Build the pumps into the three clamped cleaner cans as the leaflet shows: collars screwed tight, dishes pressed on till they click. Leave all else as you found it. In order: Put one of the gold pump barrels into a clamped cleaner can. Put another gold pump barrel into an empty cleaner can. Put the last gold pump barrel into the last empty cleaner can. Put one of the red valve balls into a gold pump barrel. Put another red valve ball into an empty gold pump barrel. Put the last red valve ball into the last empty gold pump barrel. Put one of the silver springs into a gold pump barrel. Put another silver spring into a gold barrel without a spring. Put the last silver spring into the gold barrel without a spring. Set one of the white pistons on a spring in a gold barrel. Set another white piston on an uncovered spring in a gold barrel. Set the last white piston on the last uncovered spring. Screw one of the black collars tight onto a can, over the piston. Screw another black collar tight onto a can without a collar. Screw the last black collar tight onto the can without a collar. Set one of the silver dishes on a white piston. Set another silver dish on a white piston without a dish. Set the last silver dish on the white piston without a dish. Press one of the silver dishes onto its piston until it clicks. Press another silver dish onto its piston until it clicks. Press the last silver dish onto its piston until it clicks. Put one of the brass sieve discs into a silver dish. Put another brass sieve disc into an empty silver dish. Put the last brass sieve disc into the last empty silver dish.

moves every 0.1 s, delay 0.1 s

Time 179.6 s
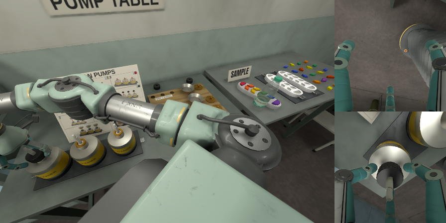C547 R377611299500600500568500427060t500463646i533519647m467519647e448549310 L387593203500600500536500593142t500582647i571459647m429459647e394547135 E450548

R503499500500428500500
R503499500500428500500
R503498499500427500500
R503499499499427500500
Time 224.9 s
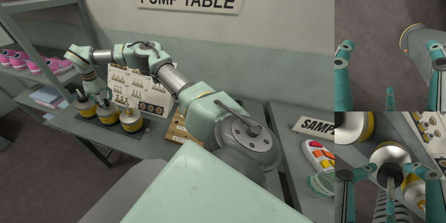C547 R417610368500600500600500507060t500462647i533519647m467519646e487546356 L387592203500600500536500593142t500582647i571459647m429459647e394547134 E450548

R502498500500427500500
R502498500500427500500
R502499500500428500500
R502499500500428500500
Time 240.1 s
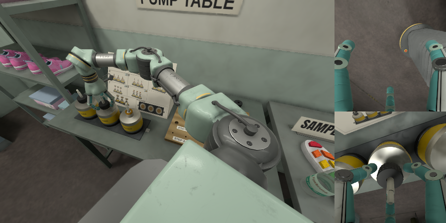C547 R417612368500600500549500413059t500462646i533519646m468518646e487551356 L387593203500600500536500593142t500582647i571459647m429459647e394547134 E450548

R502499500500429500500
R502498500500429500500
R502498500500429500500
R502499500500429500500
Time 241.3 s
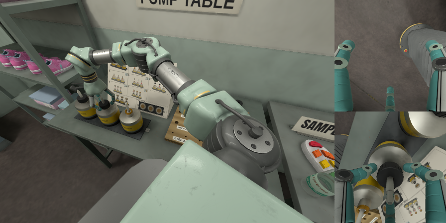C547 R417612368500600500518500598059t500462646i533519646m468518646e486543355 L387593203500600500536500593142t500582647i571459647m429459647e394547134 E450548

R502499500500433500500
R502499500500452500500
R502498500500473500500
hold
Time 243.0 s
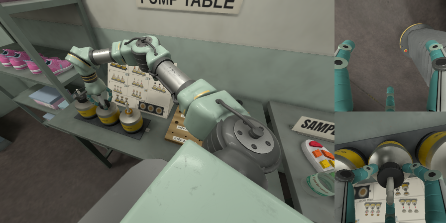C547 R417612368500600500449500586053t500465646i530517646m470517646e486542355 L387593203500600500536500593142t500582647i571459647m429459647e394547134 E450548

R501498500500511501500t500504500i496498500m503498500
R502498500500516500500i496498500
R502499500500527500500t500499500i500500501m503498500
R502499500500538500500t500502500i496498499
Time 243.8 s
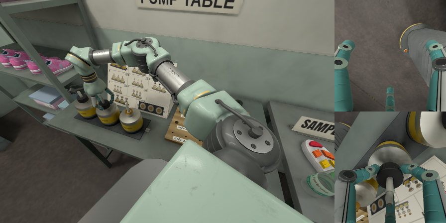C547 R417612368500600500517500598047t500468646i527515646m473516646e486543355 L387593203500600500536500593142t500582647i571459647m429459647e394547134 E450548

R503499500500570500500
R502499499500570500500
R502499500500570500500
R502499499500570500500
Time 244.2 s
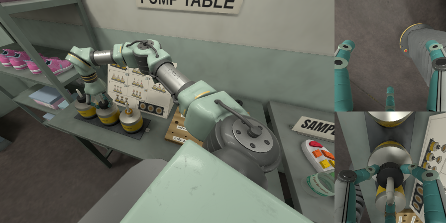C547 R417612368500600500583500556047t500468646i527515646m473516646e487545355 L387593203500600500536500593142t500582647i571459647m429459647e394547134 E450548

R502499500500570500500e498511499
R502499500500570500500
R502499500500570500500
R502499500500570500500
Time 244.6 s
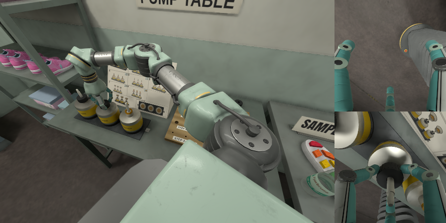C547 R417612368500600500598500480047t500468646i527515646m473516646e487547356 L387593203500600500536500593142t500582647i571459647m429459647e394547134 E450548

R502499500500570500500
R502499500500570500500
R502499500500570500500
R502499500500570500500
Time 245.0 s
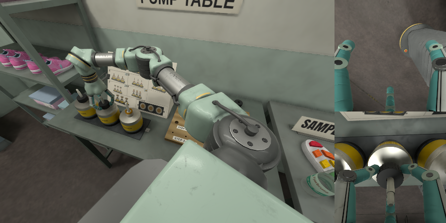C547 R417612368500600500554500416047t500468646i527515646m473516646e487550356 L387592203500600500536500593142t500582647i571459647m429459647e394547134 E450548

R502499500500569500500
R502499500500569500500
R502499500500570500500
R502499500500570500500e496514497
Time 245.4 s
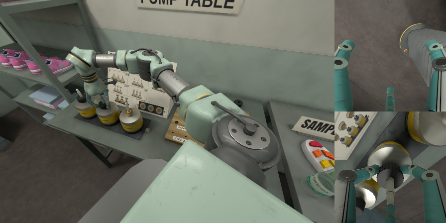C547 R417612368500600500478500402047t500468646i527516646m473516646e487552356 L387593203500600500536500593142t500582647i571459647m429459647e394547134 E450548

R502499500500570500500
R502499500500570500500
R502499500500570500500
R502499500500570500500
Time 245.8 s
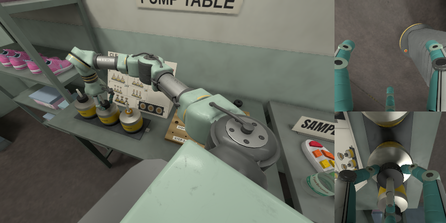C547 R417613368500600500415500448047t500469646i527516646m473516646e487556356 L387593203500600500536500593142t500582647i571459647m429459647e394547134 E450548

R502499500500570500500
R502499500500566500500
R502499500500548500500
hold
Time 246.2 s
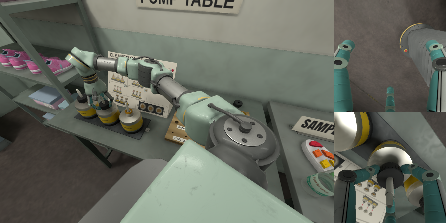C547 R417613368500600500402500522047t500469646i527516646m473516646e487560355 L387593203500600500536500593142t500582647i571459647m429459647e394547134 E450548

hold
hold
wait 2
R502498500500498501500t500501500i498499500m501498500
R502498500500496501500t500499500i500499500m501500500
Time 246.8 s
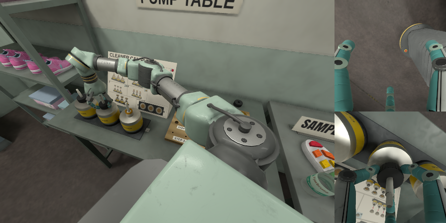C547 R417613368500600500407500536047t500469646i527516646m473516646e487561355 L387593203500600500536500593142t500582647i571459647m429459647e394547134 E450548

R502499500500493501500t500498500i501501500m499501500
R502499500500489500500t500497500i502501500m497502500
R502499499500479500500t500496500i503502500m496502500
R502498499500468500500t500495500i505503500m494503500
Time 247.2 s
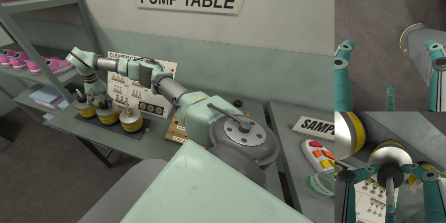C547 R417613368500600500404499529050t500467646i529517647m472517646e487560355 L387593203500600500536500593142t500582647i571459647m429459647e394547134 E450548

R502498500500454500500t500496500i505503500
R502498500500444500500t500497500
R502499500500437500500
R502499500500434500500m499500500
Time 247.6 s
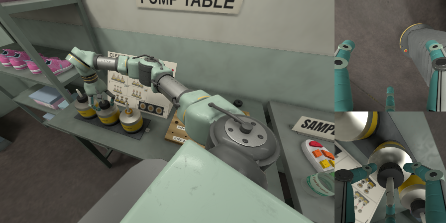C547 R417613368500600500401500484061t500462646i534519647m467520646e487558356 L387593203500600500536500593142t500582647i571459647m429459647e394547134 E450548

R501499500500434500500
R502499500500437500500
R501499499500455500500
R502499499500475500500
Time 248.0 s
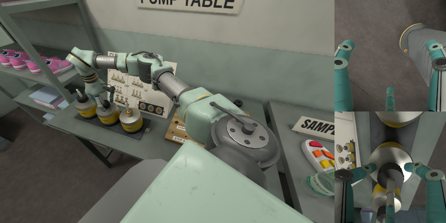C547 R417613368500600500438500422063t500461646i534520647m466520646e487555356 L387593203500600500536500593142t500582647i571459647m429459647e394547134 E450548

hold
hold
hold
hold
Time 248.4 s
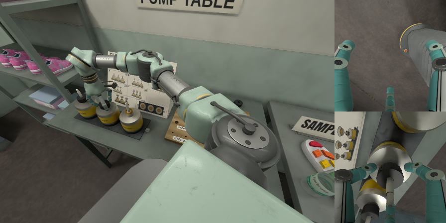C547 R417613368500600500457500410063t500461646i534520647m466520646e487554356 L387593203500600500536500593142t500582647i571459647m429459647e394547134 E450548

Rt500504500i495497500m504497500
hold
Rt500504500
Rt500504500i495497500m504498500
Rt500504500i496497500m504498500
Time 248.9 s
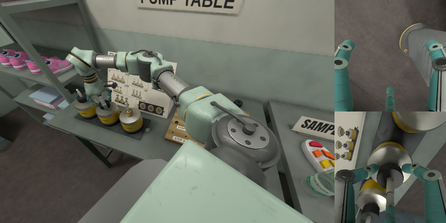C547 R417613368500600500456500410053t500465646i530517647m470517646e487554356 L387593203500600500536500593142t500582647i571459647m429459647e394547134 E450548

Rt500504500i495497500m504498500
Rt500504500i499500500m500501500
Rt500506498i490495496m509495497
Rt500520492i474485486m526485487
Rt500531484i461477473m539477474
R501498500500508500500t500534482i459476469m541476470
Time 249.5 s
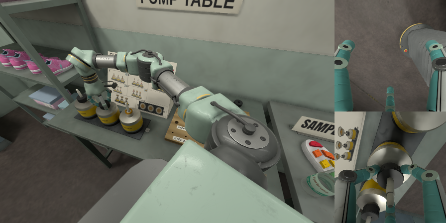C547 R417613368500600500456500410046t500469646i526515646m473516646e487554356 L387593203500600500536500593142t500582647i571459647m429459647e394547134 E450548

R502498500500523500500i459477470m540477471
R502498500500535501500t500532483m540477472
R502498500500540501500
R502498500500537500500
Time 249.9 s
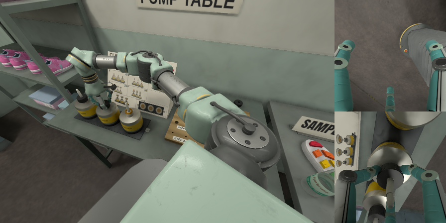C547 R417613368500600500440500420044t500471645i526515646m474516645e487554356 L387593203500600500536500593142t500582647i571459647m429459647e394547134 E450548

R502498500500532500500
R501498500500526500500
R502498500500522500500
R502498500500520500500
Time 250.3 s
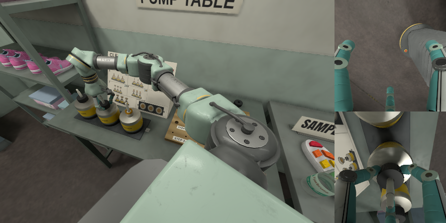C547 R417613368500600500414500449044t500471645i526515646m474516645e487556356 L387593203500600500536500593142t500582647i571459647m429459647e394547134 E450548

R502498500500519500500
R502498500500515500500m538475472
R502498499500510500500
Ri457480470m536473472
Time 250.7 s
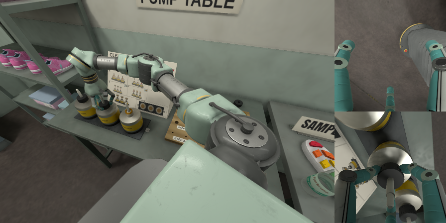C547 R417613368500600500405500468044t500470645i527513646m476517645e487557356 L387593203500600500536500593142t500582647i571459647m429459647e394547134 E450548

hold
hold
Ri456482470m536471472
hold
hold
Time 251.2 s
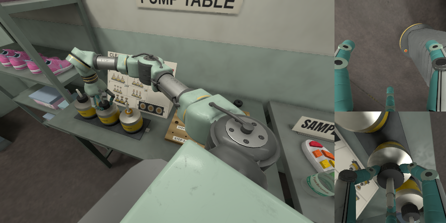C547 R417613368500600500404500471044t500470645i527512646m476518645e487557355 L387593203500600500536500593142t500582647i571459647m429459647e394547134 E450548

R502497499
hold
Ri455483470m535470472
hold
hold
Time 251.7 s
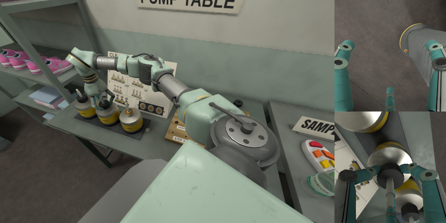C548 R417613368500600500404500471044t500470645i527513646m475517645e487557355 L387593203500600500536500593142t500582647i571459647m429459647e394547134 E450548

R502497499500499501500t500517494i475489489m521484490
R502497499500497501500t500501500i500499500m501500500
R502497499500494500500t500499500i501500500m499501500e496504497
R502497499500490500500t500498500i502501500m499502500
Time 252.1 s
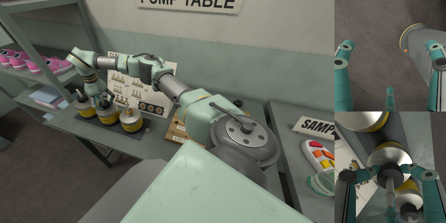C548 R417613368499600500405499469047t500469646i528514646m474518646e488557356 L387592203500600500536500593142t500582647i571459647m429459647e394547134 E450548

R502498499500480500500t500497499i503501499m498502499
R501498500500470500500t500495500i505503500m496502500
R501499500501464500500t500494500i505504500m495501500
R501499500500465500500t500496501
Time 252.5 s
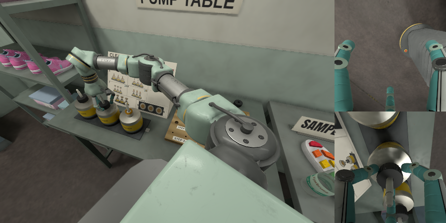C547 R417613368500600500415500447055t500465646i531516646m471520646e487557356 L387593203500600500536500593142t500582647i571459647m429459647e394547134 E450548

R502499500500476500500
R502499501500487500500
Ri500501500m499499500
hold
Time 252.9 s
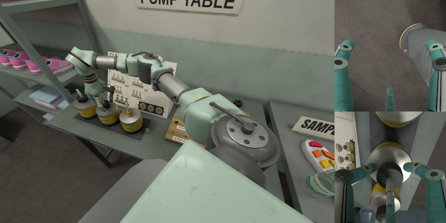C547 R417613368500600500432500426061t500462646i534518646m468520646e487556356 L387593203500600500536500593142t500582647i571459647m429459647e394547134 E450548

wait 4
R502500500
hold
hold
hold
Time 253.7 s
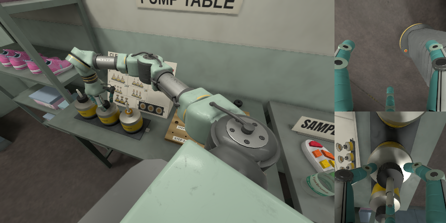C547 R417613368500600500433500426061t500462646i533519646m467519646e487556356 L387593203500600500536500593142t500582647i571459647m429459647e394547134 E450548

Rt500504500i497499500m503498500
Ri496498500m504498500
Rt500504500
Rt500504500i496498500m504498500
Rt500504500i497498500
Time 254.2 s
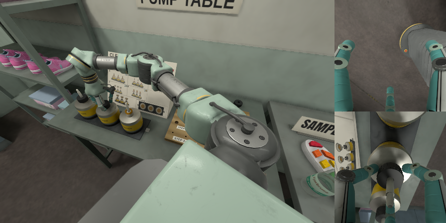C547 R417613368500600500433500426052t500466646i530517646m471517646e487556356 L387593203500600500536500593142t500582647i571459647m429459647e394547134 E450548

Rt500504500i497498500m503498500
Rt500499500i496498500m499500500
Rt500512496i485491494m516491494
Rt500526489i469482483m531482483
Rt500536481i460477471m542476471
R502498500500503500500
R502498500500516500500m539476472
R502498499500530501500t500533482i460478472
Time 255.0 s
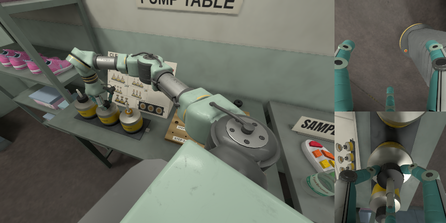C547 R417613368500600500432500426044t500470646i527514645m474517645e487556356 L387593203500600500536500593142t500582647i571459647m429459647e394547134 E450548

R502498499500538501500i459479472m538474472
R502498499500539500500t500532483i457483472m536472472
R502498499500535500500i455486472m533470473
R502497498500531500500i453488471m530467473
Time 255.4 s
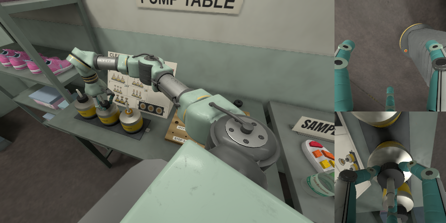C548 R417613368500600500411500454044t500471645i530508645m480521645e488557355 L387593203500600500536500593142t500582647i571459647m429459647e394547134 E450548

R502497498500526500500i452491472m528464473
R502497498500523500500i452493472m527462473
R502497498499522501500i451496472m526460472
R501497498499521501500i451498473m524458472
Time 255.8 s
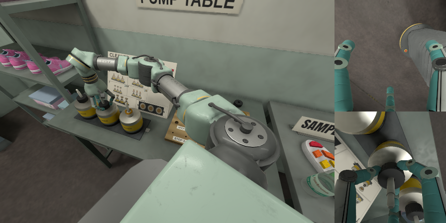C548 R417613368500600501402500481044t500472645i531505645m484524644e487558355 L387593203500600500536500593142t500582647i571459647m429459647e394547133 E450548

R501497498499516501500i450500473m523456471
Rt501531484i449501473m522454471
Rt501532483i449504473m520452471
Rt501532483i451507474m520450470
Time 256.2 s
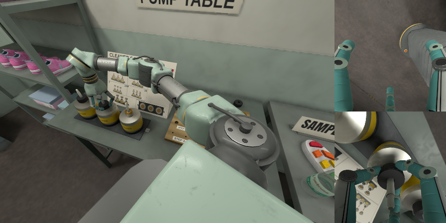C548 R417614368500600500400500497043t500472645i529502644m484527644e487559355 L387593203500600500536500593142t500582647i571459647m429459647e394547134 E450548

hold
Rt501532483i452509474
Rt501517493i468500487m519468484
Rt500499500i499500500m501500500
Rt500499500i501501500m499501500
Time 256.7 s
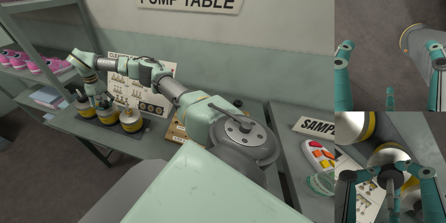C547 R417614368500600500400500499043t500471645i529501644m484527644e487559355 L387593203500600500536500593142t500582647i571459647m429459647e394547134 E450548

Rt500498500i502502500m498501500
Rt500498500i502503500m496501500
R502498500500501500500t500493500i507508501m489501501
Rt500487501i509516502m485498502
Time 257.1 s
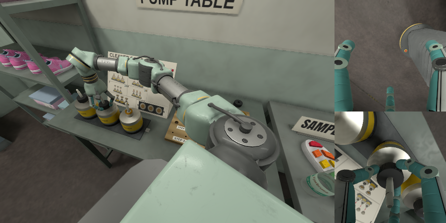C547 R417613368500600500400500500050t500467645i532503645m481528644e487559355 L387593203500600500536500593142t500582647i571459647m429459647e394547134 E450548

Rt500489501i506515502m486497502
Rt500495501i502512501m490495501
Ri499506500m494496500
R502494500m496497500
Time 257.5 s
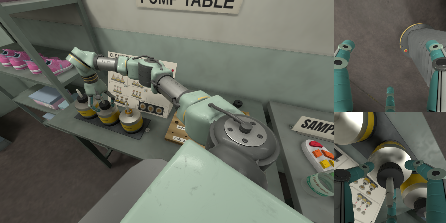C547 R417613368500600500400500501069t500456646i538519647m466524646e487559355 L387593203500600500536500593142t500582647i571459647m429459647e394547134 E450548

R502484500m498498500
R502474500
R502467499i500501500
R502464499
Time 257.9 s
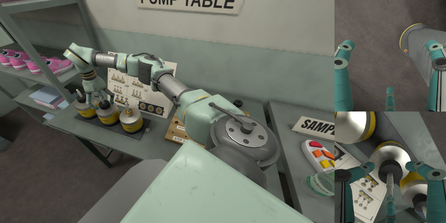C547 R417608368500600500400500501069t500457647i537521646m463522646e487557355 L387593203500600500536500593142t500582647i571459647m429459647e394547134 E450548

R502463499
R505463500500498500500
R511463499500494500500
R525467498500487500500
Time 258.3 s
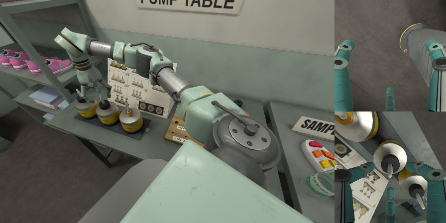C547 R418596368500600500400500499070t500457647i537521646m463522646e487549356 L387593203500600500536500593142t500582647i571459647m429459647e394547134 E450548

R544474497500479500500
R561483497500473500500
R571491498500470500500
R575499498500469500500
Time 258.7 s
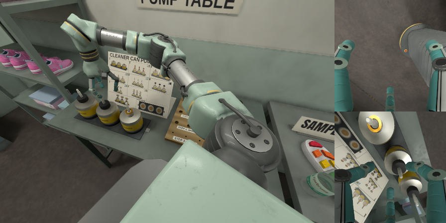C547 R432588367499600500403500476070t500457647i537521646m463522646e498543361 L387593203500600500536500593142t500582647i571459647m429459647e394547134 E450548

R575504499500468500500
R575508499499468499500
R574510499499468499500
R574511499499468499500
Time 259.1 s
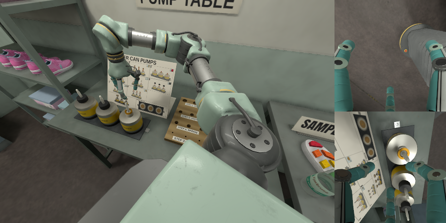C547 R456590367499600500418500443070t500457647i537521646m463522646e522544367 L386593203500600500536500593142t500582647i571459647m429459647e393547134 E450548

R573512499500468500500
R573513500500468500500
R573514500500468499500
R573515501500469499500
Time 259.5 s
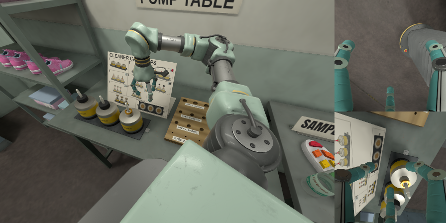C547 R480594367499600500444500417070t500457647i537521646m463522646e547546367 L386593203500600500536500593142t500582647i571459647m429459647e393547134 E450548

R573514502500468499500
R572515503500469500500
R571514504500468500500
R571515505500469500500
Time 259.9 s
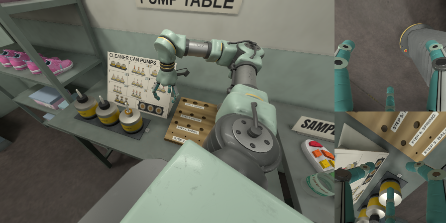C547 R503599368499600500477500403070t500457647i537521646m463522646e570548360 L386593203500600500536500593142t500582647i571459647m429459647e393547134 E450548

R571515506500468499500
R572515507500468499500
R571515509500468499500
R571515511500468500500
